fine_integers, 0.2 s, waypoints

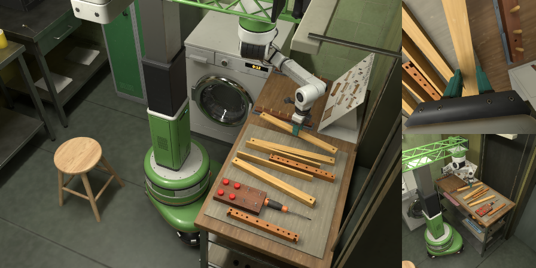R 564 64 950, 0 0 -100, 24 97 0, 33. Base. Camera 673 -1288 2311, -28 62 -73, 91 40 -1
56382,6441,95012,3745,31163,21,3297,0,0,0

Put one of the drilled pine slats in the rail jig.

56575,12878,94981,8046,30338,12,33,5,-24,2
